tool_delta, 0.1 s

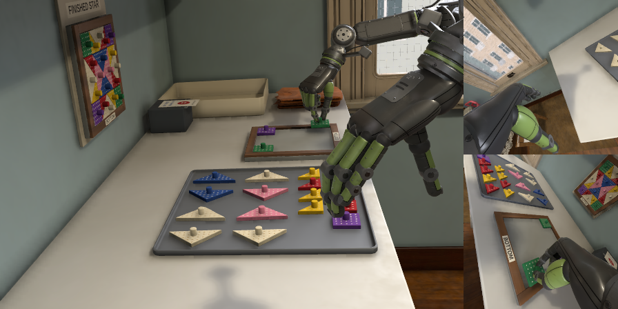R 208 410 1422, 0 100 -1, -84 0 -55, 2, tips 15 34 124, 16 57 126, 7 45 66, -10 41 59, -21 40 53. L 149 252 552, 0 100 0, 99 0 11, 96, tips 15 12 123, 21 -106 124, 4 -106 125, -13 -107 122, -28 -104 102. Base. Camera 1223, -3 33 94, 100 8 0

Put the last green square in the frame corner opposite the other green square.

R499499504500500500498t500507498i501492498m500500500r501500500l500500500 L500500500
